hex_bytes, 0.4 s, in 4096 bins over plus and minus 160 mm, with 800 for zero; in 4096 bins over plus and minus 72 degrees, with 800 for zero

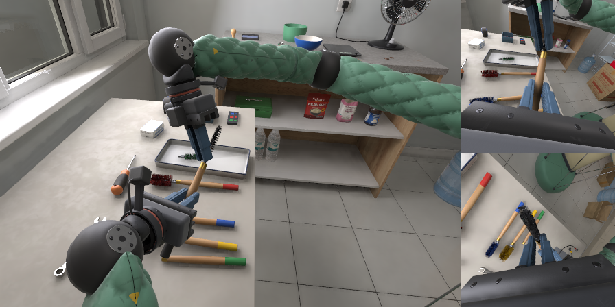R -43 326 437, 29 91 -30, 69 -42 -60, 11. L -68 378 363, 36 36 86, 92 0 -39, 16. Camera 577, 3 59 81, 100 -4 0

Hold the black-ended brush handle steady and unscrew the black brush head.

82384D817BFE80149FFFF8018008047FF800800FF9
